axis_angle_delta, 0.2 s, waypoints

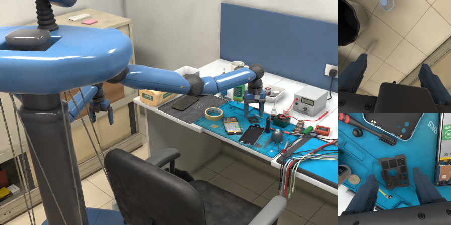R 436 -766 784, 0 0 -100, -30 95 0, 62. L 457 20 684, 2 -3 -100, 13 99 -3, 94. Base. Camera -1325 -737 1774, 85 19 -49, 19 -98 -4

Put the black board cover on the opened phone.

right position: 0.0 0.0 -1.2; rotation: 0.02 0.03 1.00 0.5; gripper: 5.9
left position: 0.0 0.0 0.0
base: 0.0 0.0 0.0
